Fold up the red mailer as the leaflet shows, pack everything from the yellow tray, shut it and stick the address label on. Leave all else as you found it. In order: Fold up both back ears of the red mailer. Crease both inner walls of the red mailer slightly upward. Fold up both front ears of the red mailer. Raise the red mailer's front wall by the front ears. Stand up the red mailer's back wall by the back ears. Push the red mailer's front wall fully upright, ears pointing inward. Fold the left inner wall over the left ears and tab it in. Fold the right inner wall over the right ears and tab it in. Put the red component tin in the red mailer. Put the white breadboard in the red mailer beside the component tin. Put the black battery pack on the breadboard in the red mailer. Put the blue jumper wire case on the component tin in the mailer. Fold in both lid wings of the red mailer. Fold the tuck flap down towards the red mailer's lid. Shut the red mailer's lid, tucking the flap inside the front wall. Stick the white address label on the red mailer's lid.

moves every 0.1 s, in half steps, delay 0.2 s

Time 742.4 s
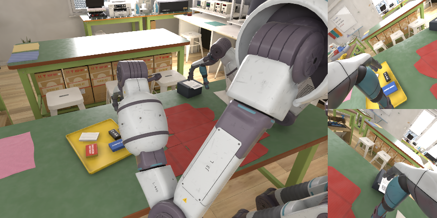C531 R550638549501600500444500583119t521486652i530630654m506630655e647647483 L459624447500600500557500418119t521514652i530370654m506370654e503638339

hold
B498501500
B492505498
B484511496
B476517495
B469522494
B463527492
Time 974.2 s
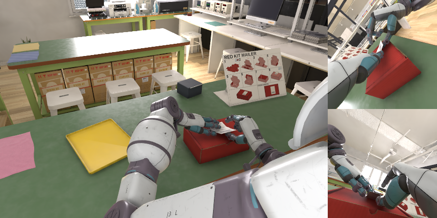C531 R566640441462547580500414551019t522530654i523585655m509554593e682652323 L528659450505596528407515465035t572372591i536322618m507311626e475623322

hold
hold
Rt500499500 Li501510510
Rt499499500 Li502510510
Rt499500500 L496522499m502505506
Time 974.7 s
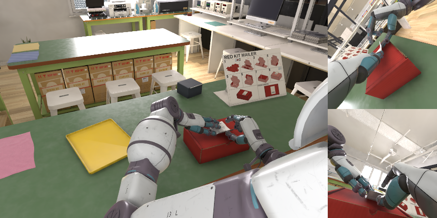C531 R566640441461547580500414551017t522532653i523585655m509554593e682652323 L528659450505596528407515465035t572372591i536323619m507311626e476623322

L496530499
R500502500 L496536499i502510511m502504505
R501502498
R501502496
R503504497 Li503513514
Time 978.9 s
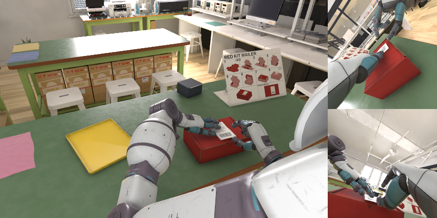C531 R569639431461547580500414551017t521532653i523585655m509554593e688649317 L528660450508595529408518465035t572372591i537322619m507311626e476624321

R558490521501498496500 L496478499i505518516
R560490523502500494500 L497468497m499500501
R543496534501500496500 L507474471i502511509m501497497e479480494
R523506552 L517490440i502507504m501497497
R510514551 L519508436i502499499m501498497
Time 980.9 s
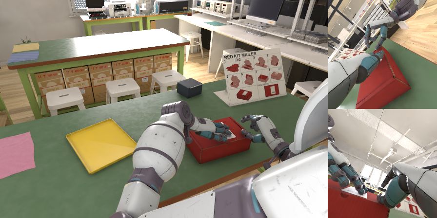C531 R584643445462547579497414550011t523537652i523585655m509554593e699645324 L537658440503596527407512465035t572372591i539323620m507310626e474624315

Rt496479502 L477508558i498505506m499501500
Rt496478501 L469508541i497505506
L460508521i496505506
Rt496478500 L450508502
L448508490i497506506
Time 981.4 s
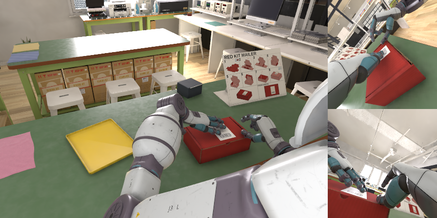C531 R584642445462548579498414551014t522534653i523585655m509554593e699645324 L532658451502596526407512466036t572372591i540321618m506310624e477622325

Rt496477501 L465508475m500502502
Rt496477501 L484508464i500507507
Rt496477501 L500510455i502507508m501502503
Rt496477501 L511510451m501502503
L516510448i504506507
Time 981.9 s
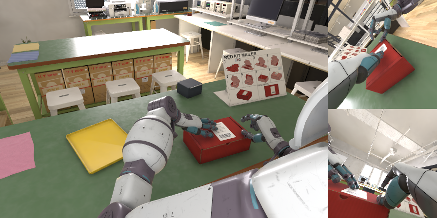C531 R584642445462548579498414551015t522533653i523585655m509554593e699645324 L524658445501596527407511465035t572372591i534323619m505310625e472621319

Rt496476500 L518510449i505505506m501501501
Rt496477500 L514510465i506505505
Li506505505m502500501
Li507505505
Li508504504m501501501
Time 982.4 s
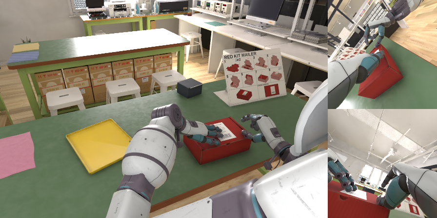C531 R584642445462548579497414551016t521533653i523585655m509554593e699645324 L528658434501596527407512464034t572372591i533324621m506311626e470622308

Li508504504m501503503
R499510504t496474500i500503500e506500511 L498500499i508504504
R500488504t496470499i499506500 L496478499i508504504m500500499
R507466505t497468498i499509500 L489458496i505503503
R518452503t498469496i499510500 L474444490m499498498
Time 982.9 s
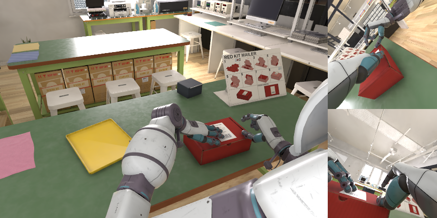C531 R584641445462548579497414551022t521528653i523586655m509554593e700645324 L528657434501596526407511464033t572372591i540325621m507312628e470622308

R531446504i499508500 L459446478i496497497m499499499
R542444508t501501500e542478514 L441448468i495496496
R549444511t502517503e551472518 L431450462i495496496
R555446513t502519503e555468517 L424452459
R557448514t502515502e555464517 L422452457
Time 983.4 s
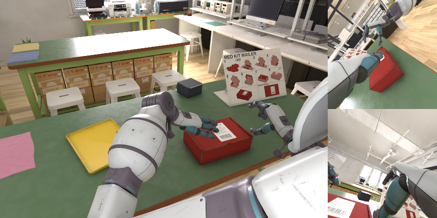C531 R591628447462547579497413550056t519499651i521598655m509554593e706642327 L518643428499596526407509465034t572372591i539324621m506311626e463615305

R557448514t501508500e555462517 L421452456
R555448513e555460517 L422450457
R555448513e555458517 L422452459
R545456511e544464513 L436460466
R524478505e522482504 L466480482
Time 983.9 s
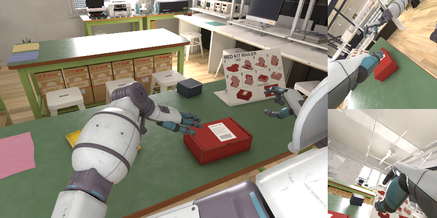C531 R606614450461547579497413550038t521518653i521598655m509554593e722632332 L497629417499596527407509465035t572372591i537323619m506311626e453604292

Re501498498 L491498496
hold
R499502502
hold
hold
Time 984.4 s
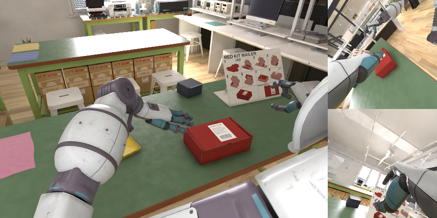C531 R610609452462547580497413550038t521518653i521598655m509554593e728627334 L491626413499597526407509465035t572372591i537323619m506311626e450599286

R503502497
hold
hold
hold
hold
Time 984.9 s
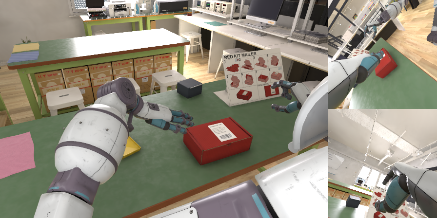C531 R610609451462547580497413550038t521518653i521598655m509554593e728627333 L491626413499597526407509465035t572372591i537323619m506311626e450599287

hold
hold
hold
hold
hold
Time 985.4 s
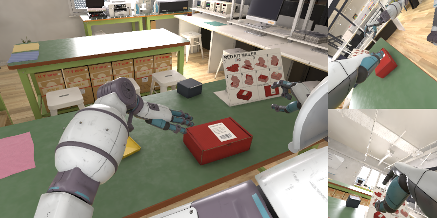C531 R610609451462547580497413550038t521518653i521598655m509554593e727627333 L491626413499597526407509465035t572372591i537323619m506311626e450599287

hold
hold
hold
hold
hold
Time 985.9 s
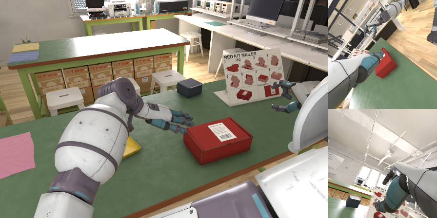C531 R610609451462547580497413550038t521518653i521598655m509554593e727627333 L491626413499597526407509465035t572372591i537323619m506311626e450599287

done
